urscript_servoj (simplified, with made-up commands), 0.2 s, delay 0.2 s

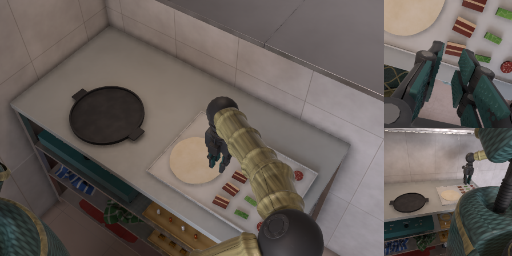R joints 138 42 41 113 -61 -69 49, 673 -228 190, -1 -1 -100, 1 -100 1, 22. Torso joints 552. Camera -16 -600 1340, 51 35 -78, 55 -83 -1
servoj([2.4155, 0.7285, 0.7194, 1.9645, -1.0648, -1.2027, 0.8619])
rq_move(204)
set_torso([0.552])

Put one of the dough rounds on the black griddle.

servoj([2.3093, 0.5602, 0.7834, 1.8897, -1.0368, -1.1232, 0.9458])
